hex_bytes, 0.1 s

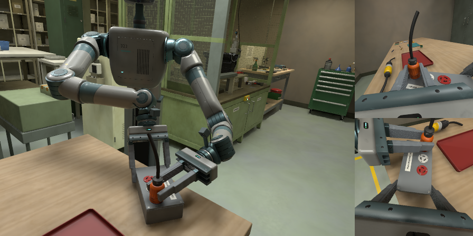R -51 425 616, 18 84 -52, -95 0 -32, 100. L -24 369 477, -74 20 -64, -65 0 76, 37. Camera 451, 3 33 94, 100 -8 0

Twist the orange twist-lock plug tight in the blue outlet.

8008008008008008004C18188057FE76680181CC94
